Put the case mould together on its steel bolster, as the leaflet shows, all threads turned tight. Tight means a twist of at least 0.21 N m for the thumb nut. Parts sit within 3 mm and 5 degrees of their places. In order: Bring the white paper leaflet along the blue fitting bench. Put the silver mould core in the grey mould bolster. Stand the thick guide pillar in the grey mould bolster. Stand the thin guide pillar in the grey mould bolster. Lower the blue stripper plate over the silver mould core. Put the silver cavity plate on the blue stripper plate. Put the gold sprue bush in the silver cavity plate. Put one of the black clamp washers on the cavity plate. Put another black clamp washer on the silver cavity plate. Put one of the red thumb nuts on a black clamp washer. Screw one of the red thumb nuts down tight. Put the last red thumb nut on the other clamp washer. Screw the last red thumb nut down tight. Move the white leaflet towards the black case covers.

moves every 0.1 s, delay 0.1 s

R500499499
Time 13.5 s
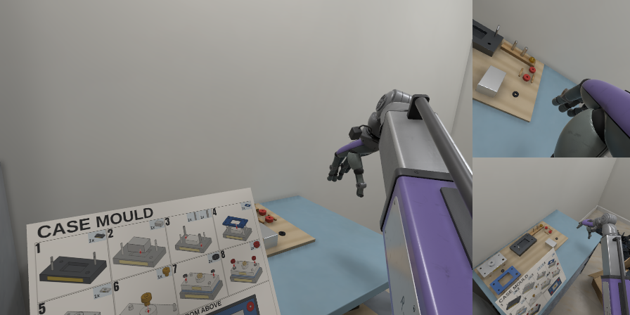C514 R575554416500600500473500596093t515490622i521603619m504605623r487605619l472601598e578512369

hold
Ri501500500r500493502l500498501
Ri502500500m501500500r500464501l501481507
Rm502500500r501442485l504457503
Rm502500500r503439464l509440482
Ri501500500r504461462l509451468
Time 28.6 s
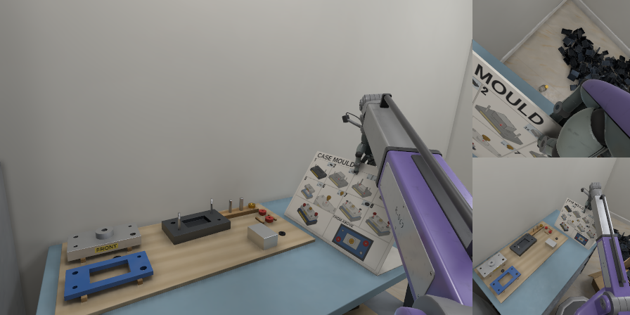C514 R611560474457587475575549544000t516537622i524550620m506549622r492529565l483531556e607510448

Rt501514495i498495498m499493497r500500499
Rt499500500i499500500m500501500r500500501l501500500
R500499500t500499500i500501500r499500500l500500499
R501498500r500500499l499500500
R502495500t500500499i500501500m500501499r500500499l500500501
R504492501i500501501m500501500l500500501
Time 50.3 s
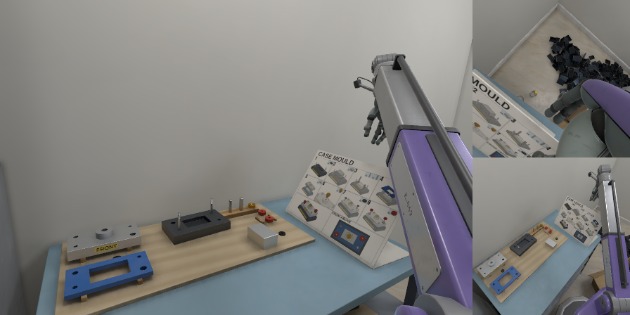C514 R616528472462590480580543543048t514517622i524579623m506580622r492531576l482532569e608483445

R460498477509500483500
R460499478509500483500
R460499478509499483500
R463500479509499485500
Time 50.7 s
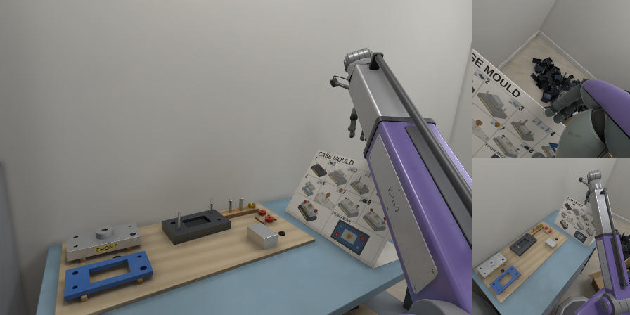C514 R600527464485599492587517546050t514516622i523580623m506581622r492532578l482532570e583485430

R476500486506500490500
hold
hold
hold
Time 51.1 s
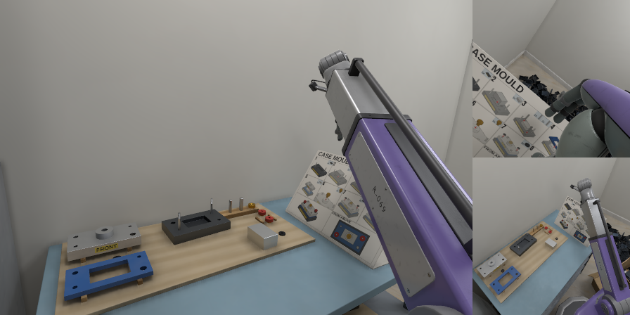C514 R590527458501600501588499547050t514516622i523580623m506581622r492532578l482532570e568490420

hold
hold
hold
R501500499
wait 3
Rt501499500i500501500
Rt500493501i500507500m500504501r499501503l500500502
Rt500485502i499516499m499512502r498508523l499504513
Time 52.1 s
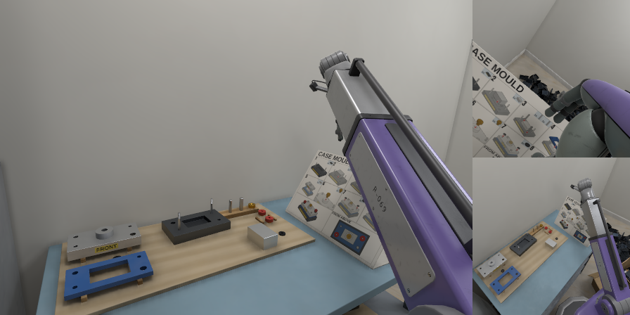C514 R591527459500600500588500548050t515516622i524580623m506581622r492532578l482532570e568490420

Rt500479501i498520497m498519501r495533541l494523531
Rt500481499i498517496m498520499r495567537l491549531
Rr497559520l490560516
Rr501538502l494545500
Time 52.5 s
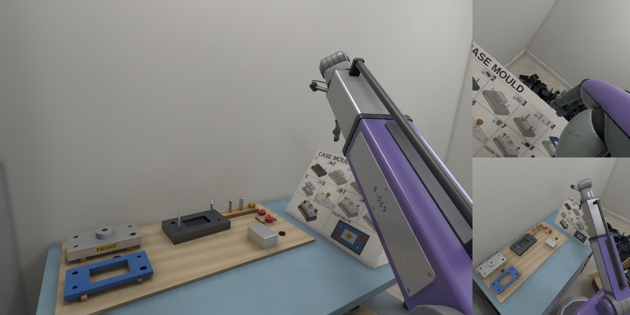C514 R591527459500600500588500548089t515495623i522600620m505598624r487563619l476553601e568490420

Rr502515497l500522494
Rr501509498l501510495
R492508498t500504500i500497501m500496500r500501498l501498501
R476522495500499500500t500506500i500494502m500494500r500497499l500499500
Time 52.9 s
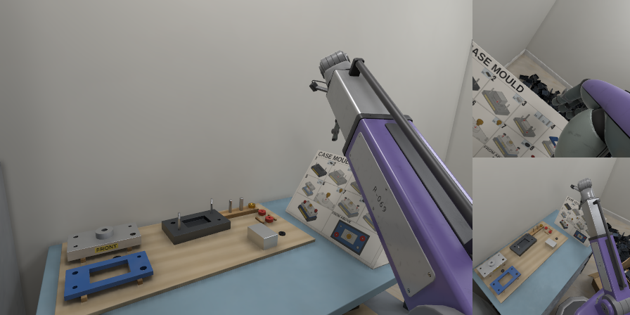C514 R591527459500600500588500548093t515490622i521604619m504605623r488603620l472599600e568490420

R464533493i500491502m500494500r500492499
R460536492500498500500t500505500i500497501m500494500r500496500l500499501
R460536492t500505500i500498500r500496500l500500501
R461535492i500499500m500497500l500498502
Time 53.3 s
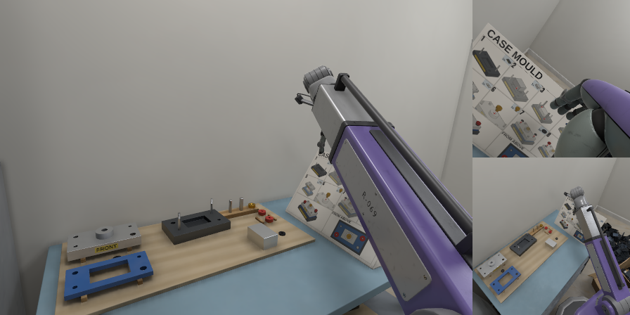C514 R578540456501600500587499549086t515496622i521596621m504598623r488597619l472597601e558501417

R461536492500498501500t500500501i500495501m500502500
R461536492t500501500i500498501m500499500r500499500l500498501
R461535492
R460536492499499501500i500501500
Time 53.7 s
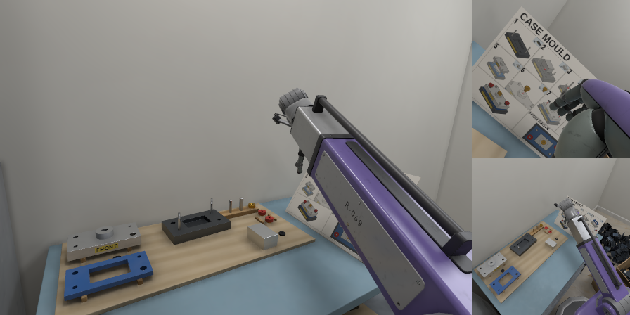C514 R561555453500600500586499551081t515499622i521594622m504597623r488595619l472595602e544514413

R461536493499498501500
R461536493500498500500
R461535492500498500500
R462535492500498501500
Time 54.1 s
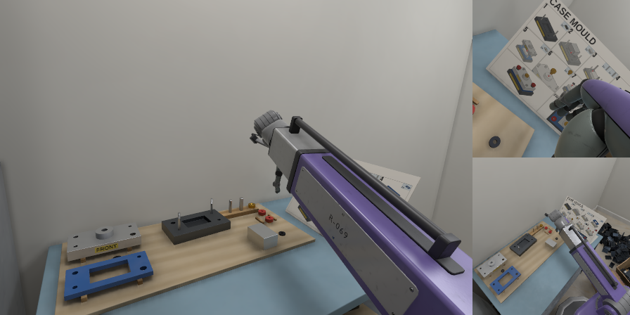C514 R544571450501600500585499552079t515501622i521595622m504595623r488595619l472594602e530528410

R464537493
R468539494500499501500
R477538495
R490534497
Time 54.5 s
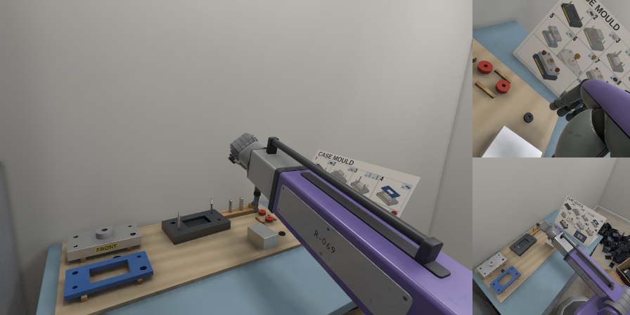C514 R529587448500600500584500554079t515501622i521595622m504595623r488595619l472594602e518541407

R499525499
R501512499
hold
hold
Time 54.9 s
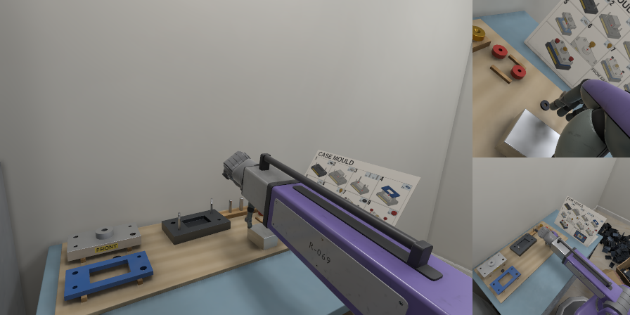C514 R526598447500600500584500554079t515501622i521595622m504595623r488595619l472594602e516550406

hold
hold
hold
R502498500
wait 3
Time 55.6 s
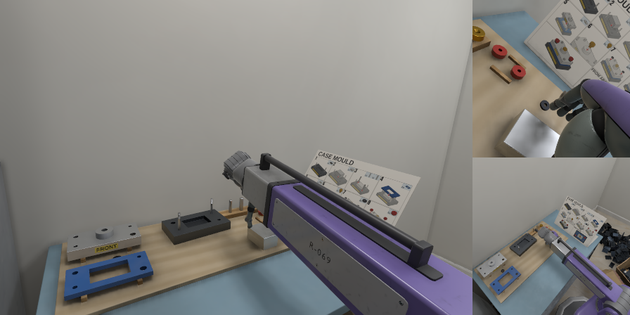C514 R526597447500600500584500554079t515501622i521595622m504595623r488595619l472594602e516549406

R502509499t500503500i500497501m500496500r500497500l500497501
R503518499t500505500i500495501m500494500r500495500l501496502
R503521499
R502518499t500504500i500495501m500495500r500495500
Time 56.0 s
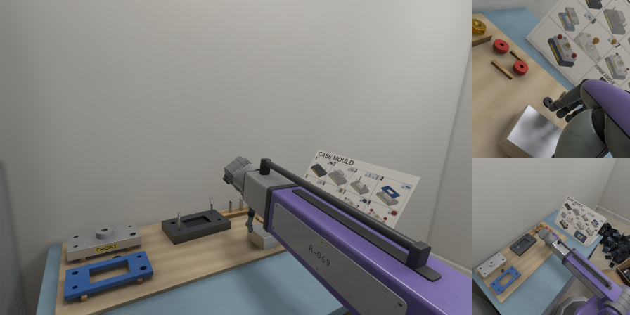C514 R527602447500600500584500554072t515504622i521591622m504591623r488592619l472591603e516553406

R501514500t500503500i500495500m500495500r500495500l500497501
R501509500i500494500m500495500r500495500l500496501
Rt500503500m500495500r500495500
R501501499t500503500i500494500m500495500r500495500
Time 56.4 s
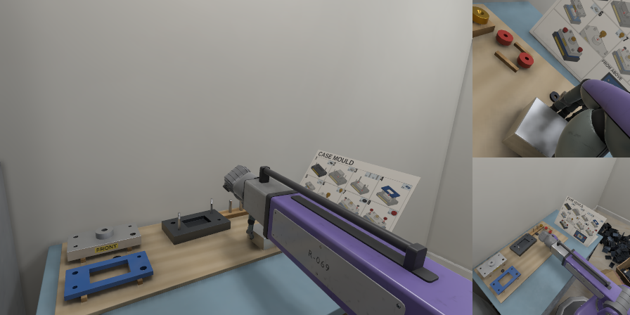C514 R527608447500600500584500554062t515507622i521584623m504585623r488586619l472587605e517558406

Rt500503500i500493500m500495500r500495500l500501500
Rt500503500i500493500m500495500r500495500l500502500
Rt500504500i500499500m500501500r500495500l500501500
Rt500501500i500498500m499500500r500498500l500497501
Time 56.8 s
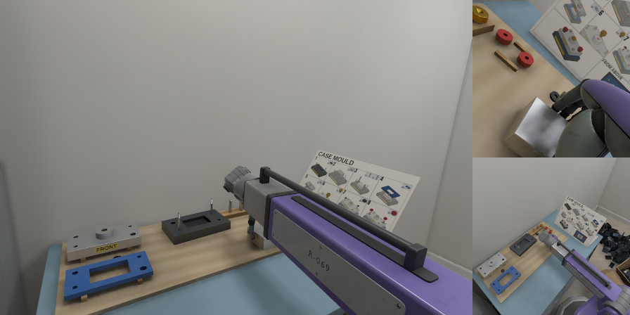C514 R527608447500600500584500554055t515510622i521581623m504581623r488581620l472588605e517558406

Rt501517498i499490500m500495500l500493502
Rt502533492i499480498m500490498r500496500l500491502
Rt504543486i499474496m500487497r500494499l500492502
Rm500487497r500493499
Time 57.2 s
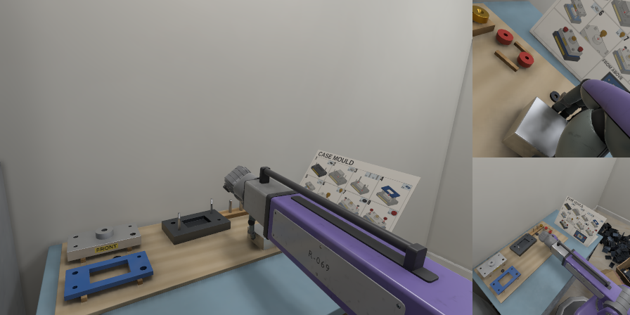C514 R527608447500600500584500554052t515513622i521580623m504581623r488581620l472581607e517558406

Rt504542485i499473495m500486497r500493499l501500500
Rl501498500
Rm501486497
hold
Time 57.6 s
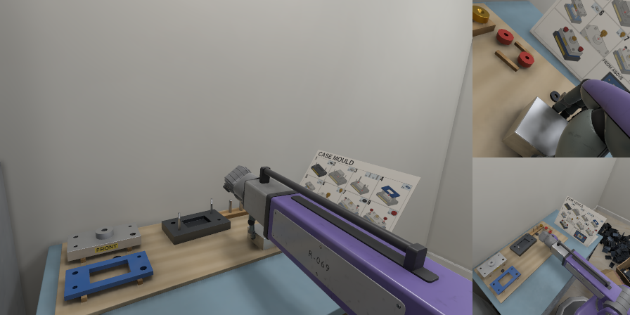C514 R527608447500600500584500555052t515514623i520580623m503580623r487580619l472580607e517558406

Rt503542484l500501500
R501497500l500496501
R501491500
R499483500l500499500
R496475500r501493499l500499500
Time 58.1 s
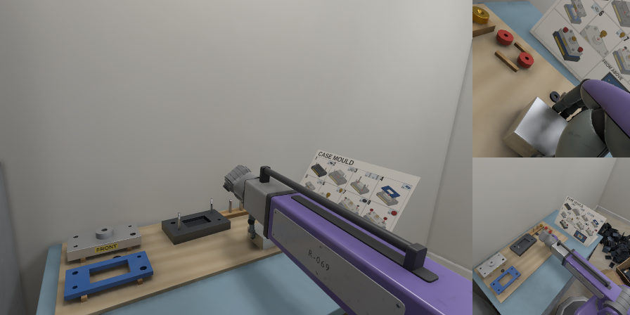C514 R527607447500600500584500555051t516513623i520580623m504580623r487579619l472578607e517557406

R492473502500497500500
R488479503500490500500
R485486504500484500500
R482492504500482500500
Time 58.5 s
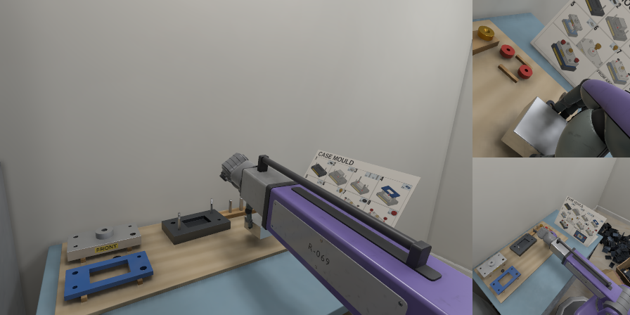C514 R523598448500600500580500559051t517513623i520580623m504580623r488579619l472578607e515550406

R480495505500482500500t500543483l500498500
R479496506501481500500
R478497506501481501500
R477497505500482501500
